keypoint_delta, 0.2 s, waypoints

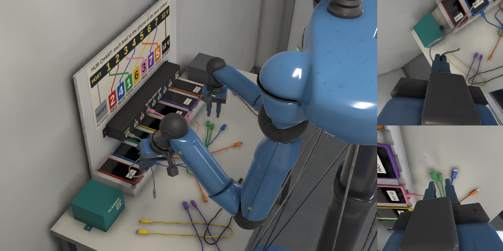R 111 1256 1501, 0 100 0, 98 0 -20, 26. L -125 1052 1010, -41 88 22, 88 32 36, 3. Base. Camera 2106, 1 66 75, 100 -1 0

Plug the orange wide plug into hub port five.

R508500492501501503499501496 L500500500504501502496498499 B500500500
